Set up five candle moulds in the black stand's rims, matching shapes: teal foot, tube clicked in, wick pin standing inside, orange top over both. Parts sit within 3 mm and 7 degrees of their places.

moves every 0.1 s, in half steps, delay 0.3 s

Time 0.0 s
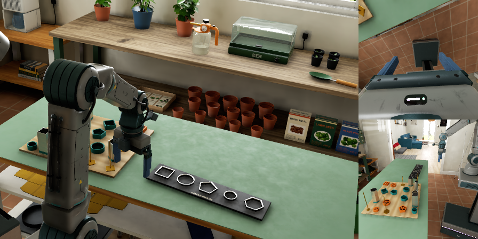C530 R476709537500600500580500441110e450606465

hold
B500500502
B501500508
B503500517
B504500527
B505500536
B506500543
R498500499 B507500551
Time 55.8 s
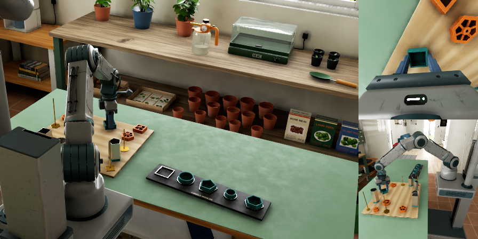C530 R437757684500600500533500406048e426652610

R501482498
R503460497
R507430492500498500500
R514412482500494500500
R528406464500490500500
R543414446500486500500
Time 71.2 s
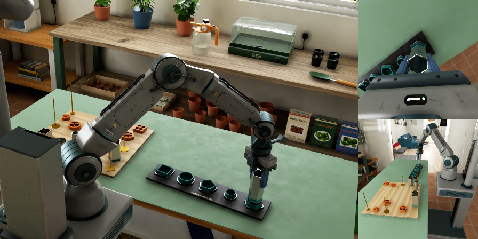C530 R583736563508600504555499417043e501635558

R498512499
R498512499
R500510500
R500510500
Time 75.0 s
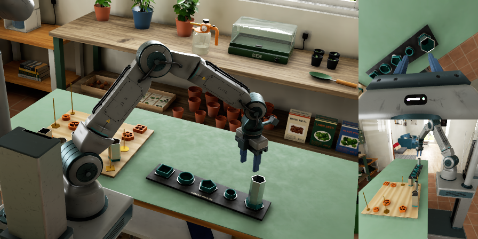C530 R568720568508600504556499417042e485623556

R388498537498496504500
R390496537
R390496537498498504500
R390498537498496504500
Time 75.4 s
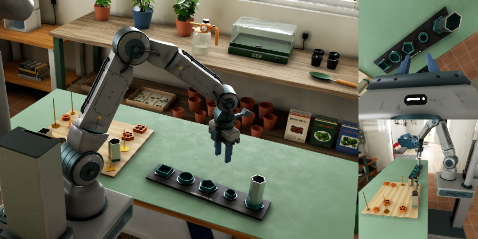C530 R546719575507600503557499418042e469614554

R391498535
R391498535499498502500
R388496537498498504500
R390498537498496504500
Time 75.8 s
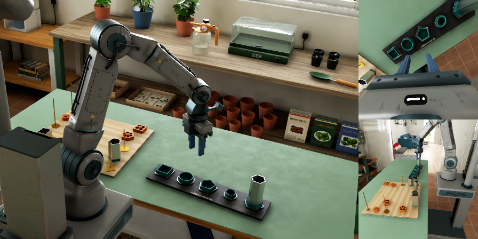C530 R523719583506600503559499419042e456609548

R390498537
R391498535499498502500
R390496537499498502500
R390498537498496504500
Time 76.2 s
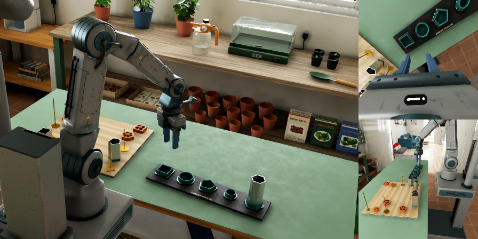C530 R500718590504600502560499420042e447606541

R390498537
R391498535498496504500
R391496535
R390498537
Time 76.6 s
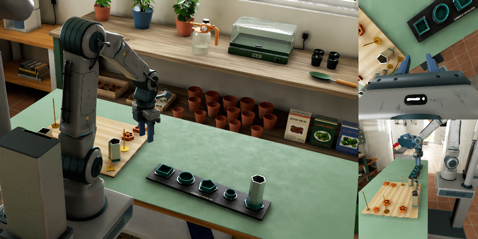C530 R478718598503600501562499421042e442605536

R390498537499498502500
R390498537498496504500
R390498537
R390498537498498504500
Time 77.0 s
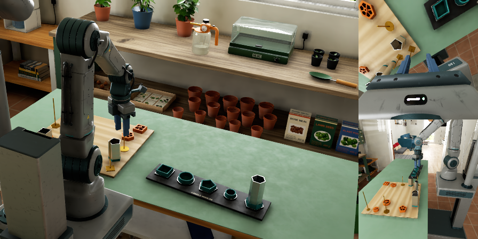C530 R455717605503600500563499422042e439605536

R390498537499496502500
R392502536501496503500
R400508533501498503500
R422524527498498504500
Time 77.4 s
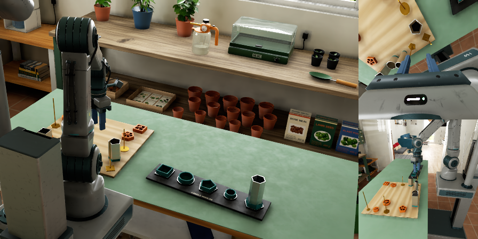C530 R433717612501600499565499424042e437606542

R448538518
R475544509
R490538503
R498524499
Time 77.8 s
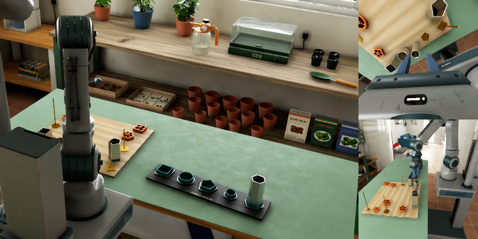C530 R416721618500600498566499425042e434608552

hold
hold
hold
R501512498502500501500
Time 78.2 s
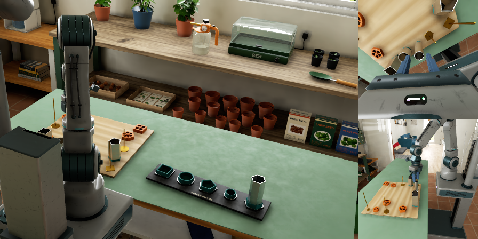C530 R415726618500600499566499425042e433609556

R502528494504500500500
R502542494
R502546496
R500542500
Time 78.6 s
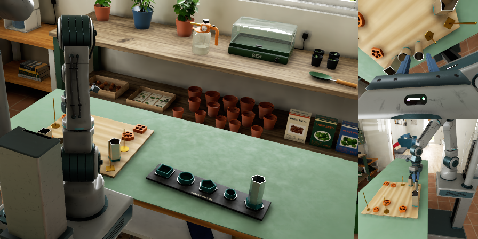C530 R415729618500600500566500425042e433609557

R500536500
R500522500
R500512500500498500460
R500502500502498501460
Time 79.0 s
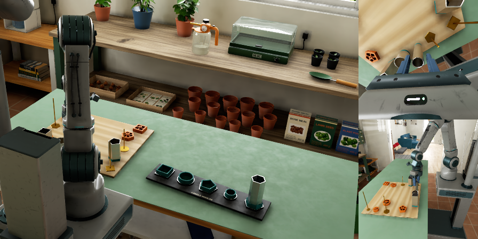C530 R415738617500600501566501425042e432612563

R500498500500500500463
hold
R500498500500500500500
hold
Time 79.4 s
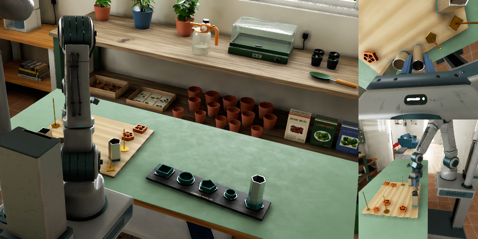C530 R415739617500600501567501425029e432612564

hold
hold
hold
R502482501
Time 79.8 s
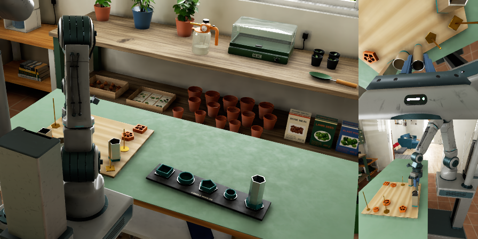C530 R415739617500600501567501425029e432612564

R502460501
R500428500
R500406500
R505392498
R514390497
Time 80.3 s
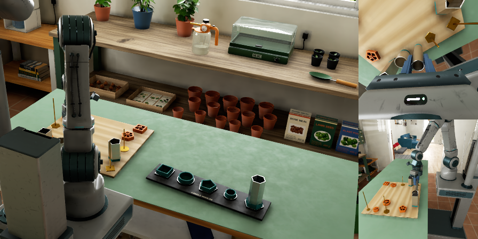C530 R415731618500600501567501425029e433610558

R532402489
R554416483
R579438476
R598458471
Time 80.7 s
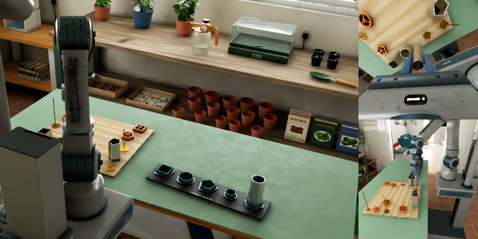C530 R418710617500600501567501425029e435606542

R609480466
R611494465
R611504465
R610510467
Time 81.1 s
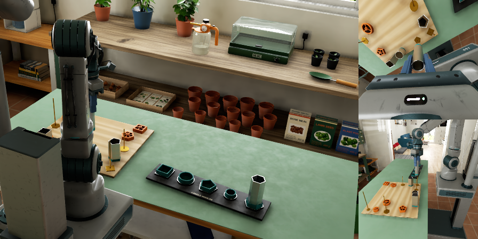C530 R436700611499600501567501425029e437605530

R610514467
R610518467
R611518465
R611516465
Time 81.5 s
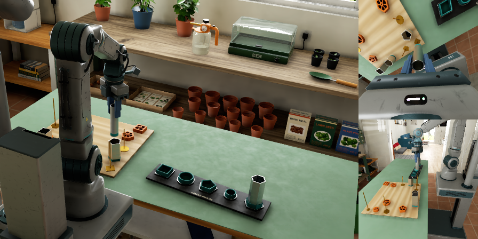C530 R459702604499600501567501425029e438605527

R610516467
R610516467
R610518467
R610516467
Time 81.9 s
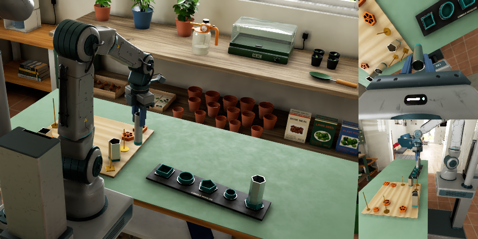C530 R482705597499600501567501425029e441605531

R611518465498500499500
R611516465
R610516467
R610516467e548520556
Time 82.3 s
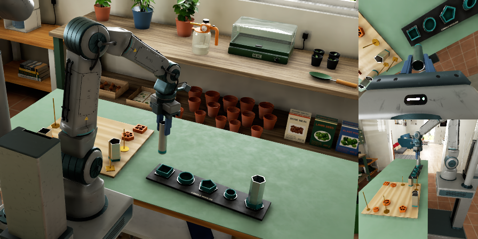C530 R504709590499600501567501426029e447606540

R611516465e555524557
R610516467499500497500
R611516465
R609520465
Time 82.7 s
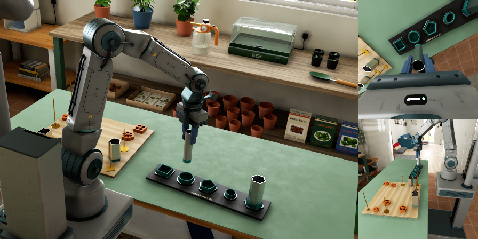C530 R527712583499600500567501426029e458610552

R606526467
R601536470
R579550476
R555560481
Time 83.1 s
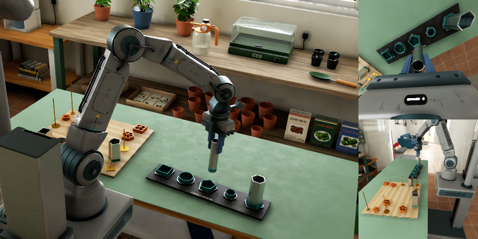C530 R550716576500600500567500426029e473618560

R529556492
R512542498
R502522501
R497508501
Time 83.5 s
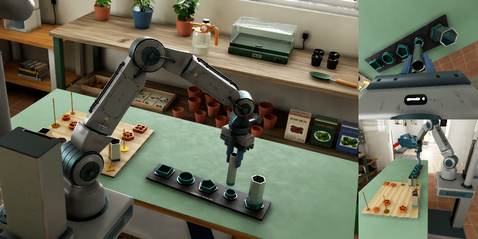C530 R562727572500600500567500426029e486626563

hold
hold
hold
hold
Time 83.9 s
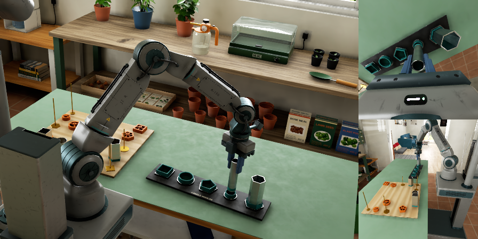C530 R562730572500600500567500425029e487627564

R500502500
R500506500500502500500
R500510500
R500510500
R500512500
R500512500
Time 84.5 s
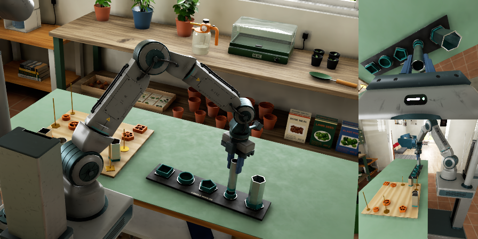C530 R562731573500600500566500425029e487627564

R500512500
R500510500
R498510499
R500510500
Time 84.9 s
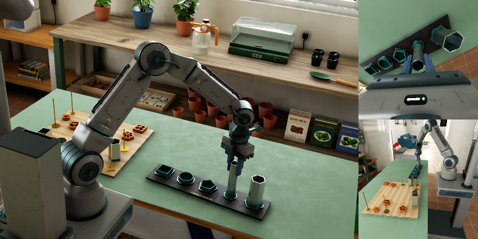C530 R562734573500600500566500425029e489628565

R500510500
R500510500
R500512500
R500512500
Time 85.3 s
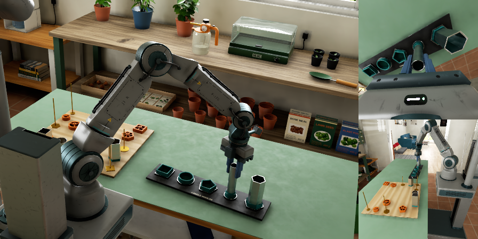C530 R562736573500600500566500425029e489629565

R500512500
R500518500
R500522500
R500526500
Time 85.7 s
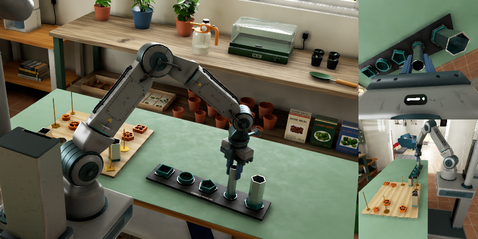C530 R562737573500600500566500425029e490630565

R502502501
hold
R500502500
hold
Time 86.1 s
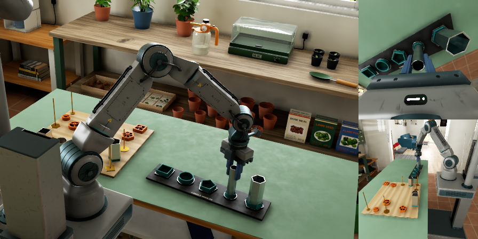C530 R562738573500600500566500425029e490630565

hold
hold
R500500500500500500500
hold
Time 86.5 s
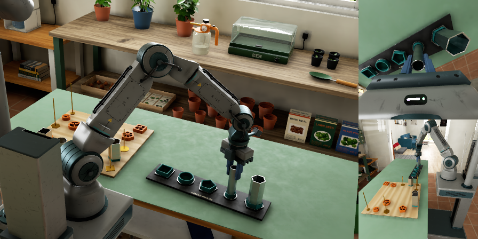C530 R563738573500600500566500425029e490630565

hold
hold
R500500500500500500510
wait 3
R500482500
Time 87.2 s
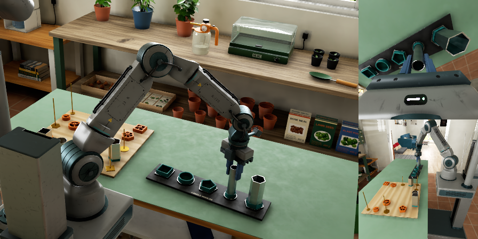C530 R563738573500600500566500425039e490629565

R498462499
R496434500
R491422505500498500520
R473426513
R450444523499498502500
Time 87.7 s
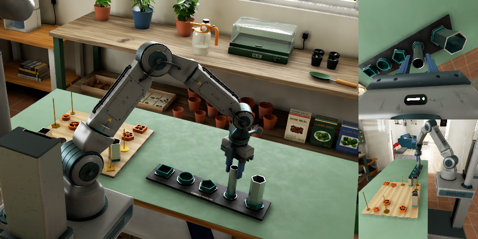C530 R562733573500600500566500425039e487627563

R422468533499496502500
R405486543500494500500
R394498548500492500500
R392504549
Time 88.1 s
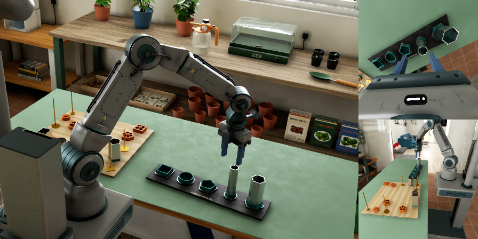C530 R555719576500600500567500426059e476619560

R390508548499494502500
R392510549499492502500
R392508549500492500500
R392508547500494500500
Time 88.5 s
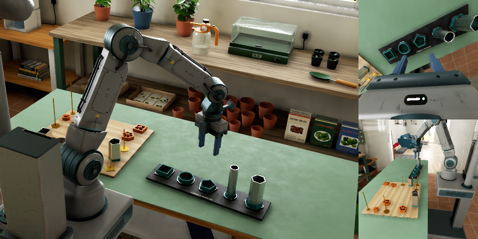C530 R534719585501600500570500429059e463613557

R392508547501494503500
R392510547501494503500
R392508549499494502500
R390508548500492500500
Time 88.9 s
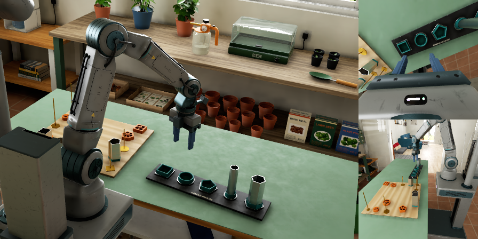C530 R511721595501600500574499432059e453610553

R392508549500492500500
R392510547500494500500
R394508548501494503500
R392508547501494503500
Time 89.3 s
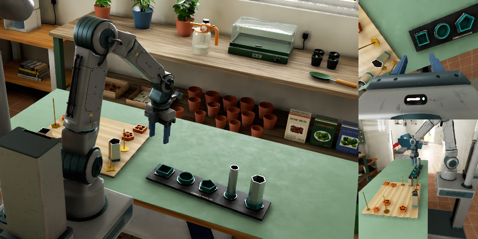C530 R489722605500600500577500436059e446608551

R394512548499494502500
R400518546500494500500
R420532537
R445542523502496501500
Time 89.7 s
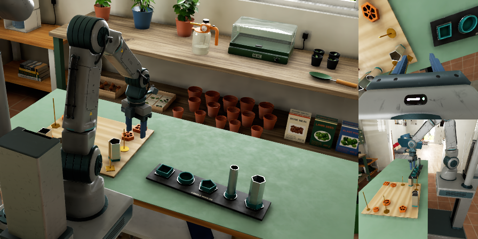C530 R467724614500600500580500439059e442609553

R471546512
R489540506
R497524501
hold
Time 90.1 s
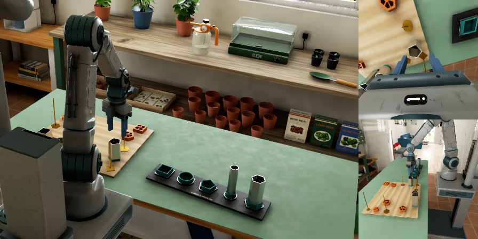C530 R452731621500600500581500442059e439611561

R501500498
hold
R502502501
R502514501
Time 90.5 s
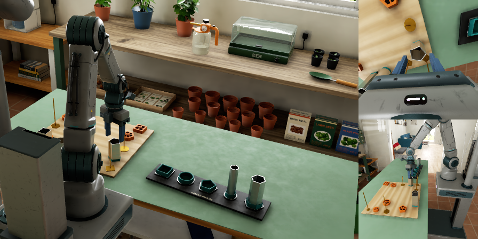C530 R451735621500600500582500442059e439612563

R504530502
R502544501e496516537
R502550501
R500546500
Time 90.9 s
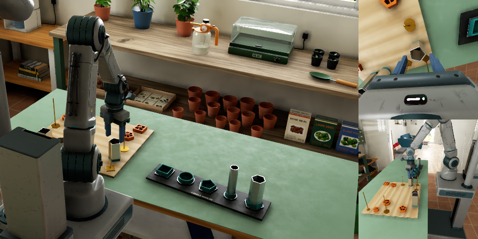C530 R452737621500600500582500442059e440613566

R503538499
R501524498
R498512499500500500460
R499502502500500500460
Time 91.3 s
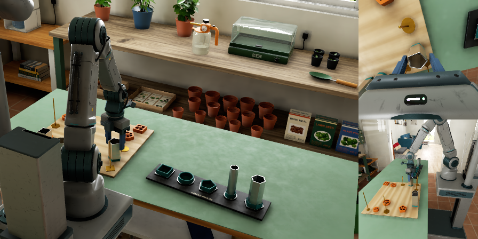C530 R452747622500600500581500442059e439616573

R500498500500500500460
hold
R500500500500500500460
R502500501500500500490
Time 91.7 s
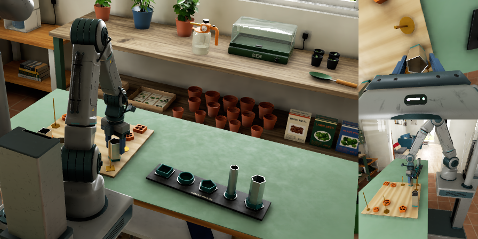C530 R452749622500600500582500442059e440617575

R502500501500500500490
R500500500502500501490
hold
hold
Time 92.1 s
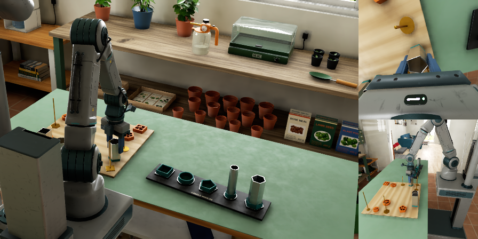C530 R452749622500600500582500442046e440617575

hold
R500484500
R503464499500502500500
R516446493500504500500
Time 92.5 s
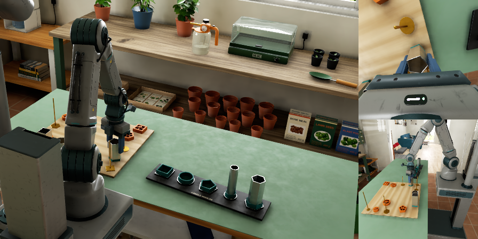C530 R452749622500600500581501442046e440617574

R532442485500508500500
R558450474500514500500
R579462465498520499500
R595478458498524499500
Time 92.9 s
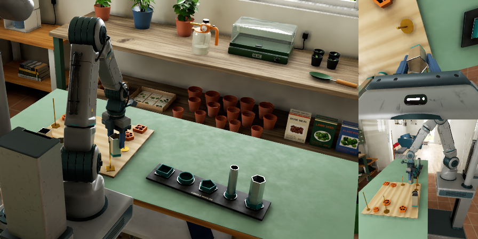C530 R455740620500600501580501440046e440613566

R600488456500524500500
R601494453500526500500
R602496455500526500500
R602496455498526499500
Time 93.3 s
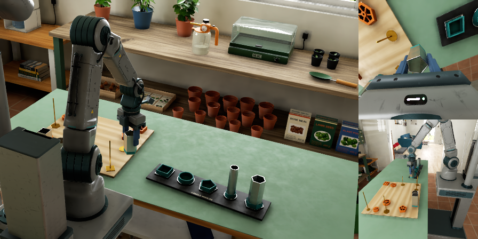C530 R473734613499600501570501428046e445611560

R602496455498526499500
R600496454498526499500
R600496454500524500500
R602494455501524498500
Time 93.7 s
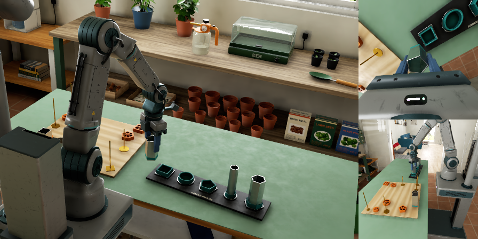C530 R494733603499600500555500417046e451611560

R602496455501526498500
R602496455499526497500
R600496454498526499500
R598498456500524500500
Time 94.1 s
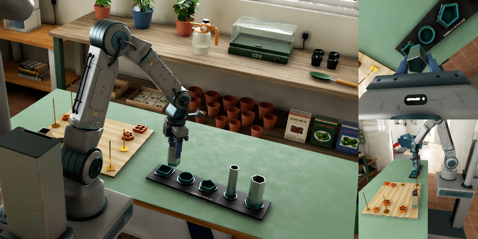C530 R515733594500600500539501408046e460614561

R593506458500522500500
R576520466501518498500
R553532476501514498500
R527536487
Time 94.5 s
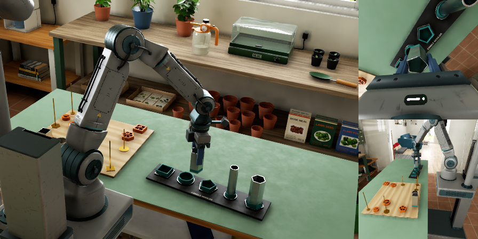C530 R535733585499600500523500403046e470618564

R510534496500504500500
R502522501
hold
hold
